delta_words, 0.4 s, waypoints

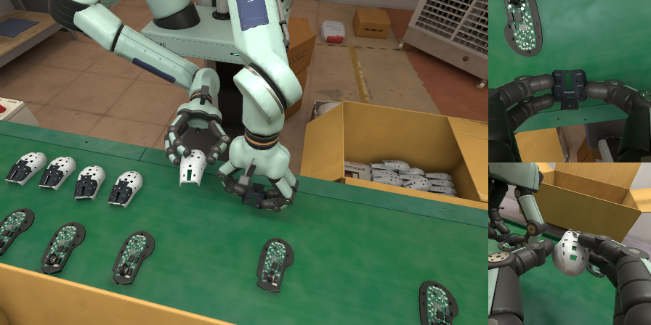R -98 452 408, 4 1 -100, -98 -20 -4, 42, tips 0 -34 176, 15 21 175, -15 39 178. L 35 505 332, -2 100 -3, -95 -1 31, 41, tips 0 32 159, 15 -30 160, -15 -33 160. Camera 582, 2 76 65, 100 -2 0

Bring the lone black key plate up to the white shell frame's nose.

R right 0 close 15t500513498i500498500m500478495 L left 27 up 92 away 16 tipaway 1 ccw 10 close 15t500497499i500502499m500503500
